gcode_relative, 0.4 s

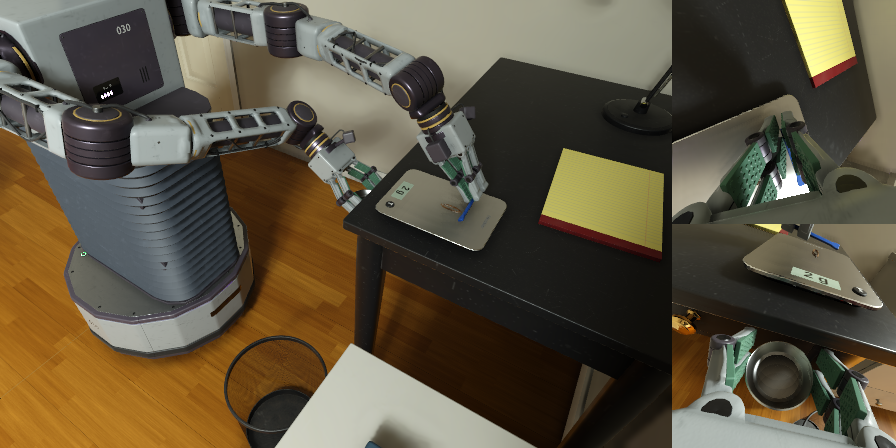R 710 130 705, 83 1 -56, 1 -100 -1, 77. L 922 163 803, 61 6 -79, 79 -6 61, 7. Camera 1074 -564 1335, -40 62 -67, 84 55 1

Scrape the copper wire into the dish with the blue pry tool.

T1 G91 G1 X0.1 Y-0.2 Z0.0 A0.0 B0.0 C0.0 S67.8
T2 G91 G1 X-0.9 Y-1.1 Z-0.8 A0.0 B0.0 C0.0 S7.9
